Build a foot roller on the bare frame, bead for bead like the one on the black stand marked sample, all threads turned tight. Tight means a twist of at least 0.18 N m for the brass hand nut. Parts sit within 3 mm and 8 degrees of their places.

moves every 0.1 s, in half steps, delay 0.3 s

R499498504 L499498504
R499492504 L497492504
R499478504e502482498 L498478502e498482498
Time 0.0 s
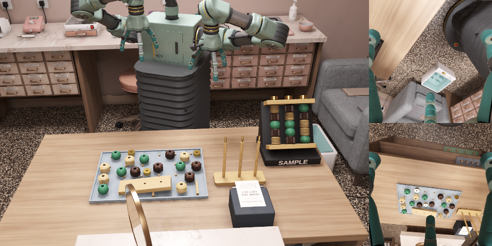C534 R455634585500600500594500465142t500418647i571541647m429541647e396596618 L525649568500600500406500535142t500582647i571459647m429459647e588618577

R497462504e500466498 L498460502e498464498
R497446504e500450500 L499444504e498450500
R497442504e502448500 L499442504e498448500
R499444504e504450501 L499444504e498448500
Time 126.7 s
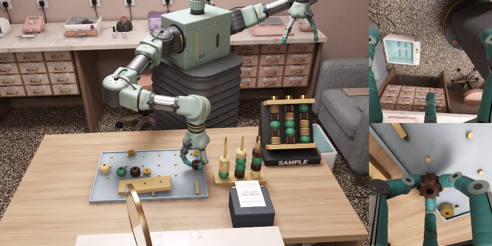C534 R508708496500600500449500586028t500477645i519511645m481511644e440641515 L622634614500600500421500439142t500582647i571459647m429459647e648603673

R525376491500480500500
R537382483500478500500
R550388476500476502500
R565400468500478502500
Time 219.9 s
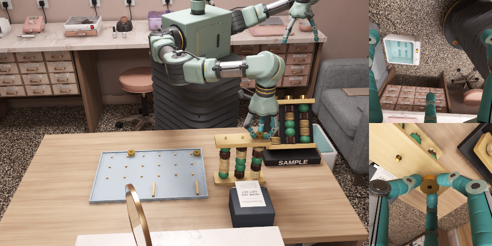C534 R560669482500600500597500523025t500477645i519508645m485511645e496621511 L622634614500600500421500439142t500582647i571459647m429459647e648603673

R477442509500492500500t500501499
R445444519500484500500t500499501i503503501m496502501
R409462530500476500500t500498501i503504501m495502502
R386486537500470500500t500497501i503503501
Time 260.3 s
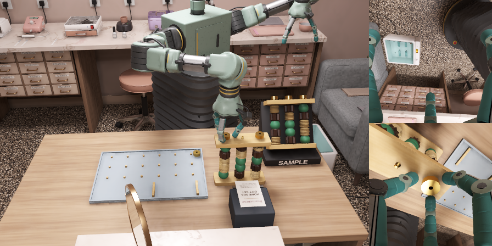C534 R532668482499600500401499485040t500472647i524514646m476514647e467609511 L622634614500600500421500439142t500582647i571459647m429459647e648603673

R500496502500372500500
R499496504500372500500
R497498504500372500500
R498498502500398500500
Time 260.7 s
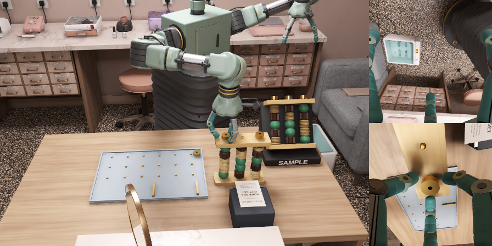C534 R532668482500600500446500416040t500472647i524514646m476514647e467607511 L622634614500600500421500439142t500582647i571459647m429459647e648603673

R498498502500442500500
hold
hold
hold
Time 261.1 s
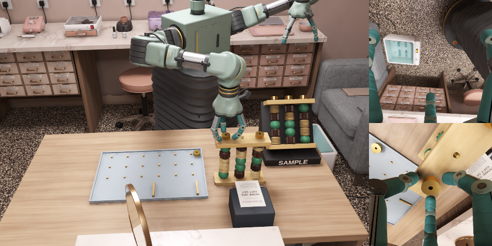C534 R531668482500600500522500402040t500472647i524514646m476514647e467606512 L622634614500600500421500439142t500582647i571459647m429459647e648603673

R498498502500502500500t500504500i497498500m504498500
R498496500500504500500t500512500i490494500m510494500
R498496500500510500500t500507498i491495497m510494497
R498498502500516500500t500502500i499499500m502499500
R498498502500532500500t500504499i496498499m504498499
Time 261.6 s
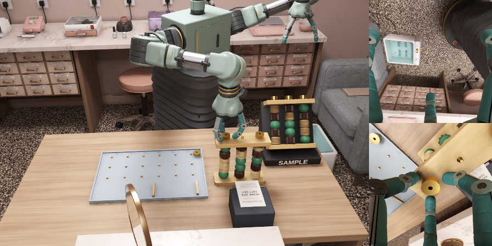C534 R532668482500600500531500405039t500473647i524514646m476514647e467605512 L622634614500600500421500439142t500582647i571459647m429459647e648603673

R498496502500554500500t500516494i482490491m518490491
R498496502500584500500t500526486i469483479m530482479
R500498502500608500500t500523487i472484481m527482481
R500496502498622500500t500520490i477487485m522484485
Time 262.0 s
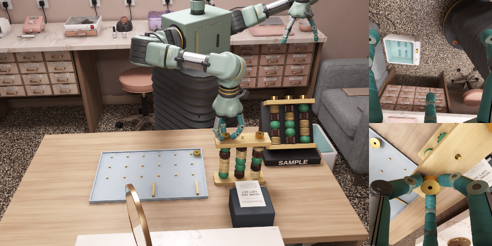C534 R531668482500600500520500402026t500479646i519510646m482511646e467606512 L622634614500600500421500439142t500582647i571459647m429459647e648603673

R500496502498626500500t500520489i477486484m522483484
R500500502500626500500t500522488i474485482m525482482
R500502502500626500500t500524486i472483480m527481479
R500506502500626500500t500525486i471483479m528480478
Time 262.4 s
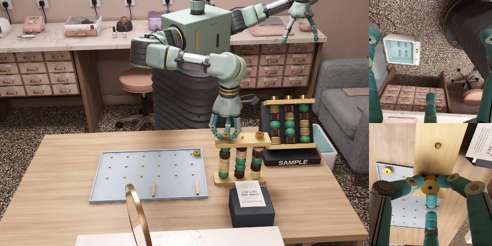C534 R531668482499600500457500410021t500481646i516509646m485510646e467607512 L622634614500600500421500439142t500582647i571459647m429459647e648603673

R500508502498626500500e503528492
R498512502500626500500i472482479e503530492
R498514502500626500500
R498514502500628500500
